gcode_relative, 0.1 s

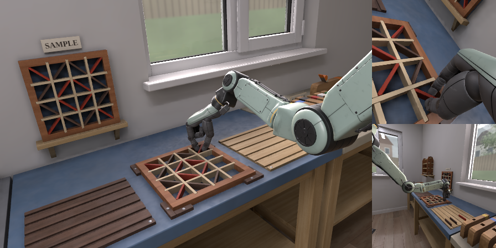R 612 -425 20, 2 2 -100, 100 -4 2, 0, tips 19 42 148, 22 67 150, 8 54 76, -14 52 67. Base. Camera 319 378 449, 36 -86 -37, -93 -36 -9

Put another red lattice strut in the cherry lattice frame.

G91 G1 X0.1 Y-0.1 Z0.8 A0.0 B0.0 C0.0 S5.4
M100 (index) 0.0 1.4 -0.9
